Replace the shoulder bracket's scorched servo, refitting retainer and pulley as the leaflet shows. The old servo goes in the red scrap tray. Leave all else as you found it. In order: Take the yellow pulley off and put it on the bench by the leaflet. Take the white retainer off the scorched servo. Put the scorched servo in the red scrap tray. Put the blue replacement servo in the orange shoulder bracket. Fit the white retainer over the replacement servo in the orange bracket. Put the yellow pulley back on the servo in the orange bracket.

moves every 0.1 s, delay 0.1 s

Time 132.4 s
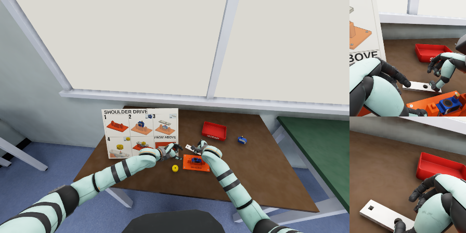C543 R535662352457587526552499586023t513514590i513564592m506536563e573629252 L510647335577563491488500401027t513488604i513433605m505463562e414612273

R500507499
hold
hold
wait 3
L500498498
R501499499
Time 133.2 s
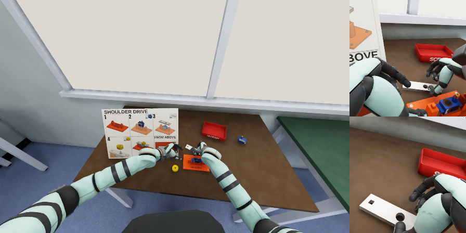C543 R535665352457587526552500586023t513514590i513565592m506536563e573629252 L510647334577563491488500401027t513488604i513433605m505463562e414612273

hold
L500499499
R500498499
R499498499
R496498501499500499500 L497497494505502499500
R492499504498500497500e496498513 L493495489510505499500
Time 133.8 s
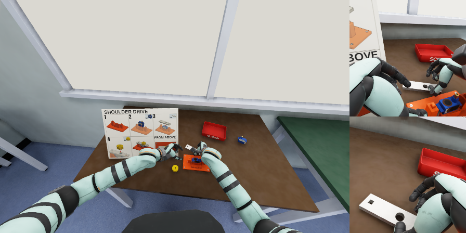C543 R535665352458587526552500586023t513514590i513565592m506536563e573629252 L510647334577563491488501401027t513488604i513433605m505463562e414612273

R488499506497500495500e497496519 L489494486513506499500
R486498507496500494500e496495522 L487494484514507498500
R486498507496500495500e494495522 L488493483514507498500
R487499507497500495500e493495519 L489494484514507498500
R489500506497500495500e492495517 L491495486513507498500
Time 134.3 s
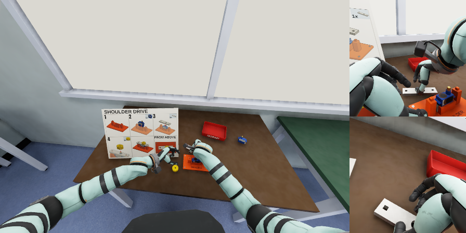C543 R529665356466592520552500585023t513514590i513565592m506536563e571627261 L504644326578563498477526406027t513488604i513433605m505463562e406613266

R491501505497500496500e493494515 L493495488511506499500
R494504503e498495512 L494496491508504499500
R497507501500500499500e502496508 L495496492506503499500
R500508500e502498504 L497498494504502499500
R500506499
